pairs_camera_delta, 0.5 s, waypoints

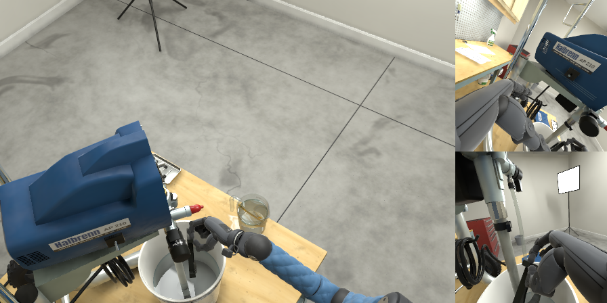R -104 260 1405, -74 49 47, -32 -86 39, 0, tips 16 35 108, 25 54 109, 6 45 63, -14 42 56. L -173 395 1055, 17 -49 86, 99 7 -16, 96, tips 17 13 122, 29 -106 123, 6 -107 125, -18 -107 121. Camera 1649, -3 -61 -79

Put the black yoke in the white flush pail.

R: position x=+3 y=+49 z=+63 rotation rx=-0.1 ry=-0.3 rz=-0.2 thumb thumb_x=+8 thumb_y=+22 thumb_z=-13 index index_x=-1 index_y=-20 index_z=-16 middle middle_x=+0 middle_y=+0 middle_z=+0 ring ring_x=+0 ring_y=+0 ring_z=+0 | L: position x=+0 y=+0 z=+0
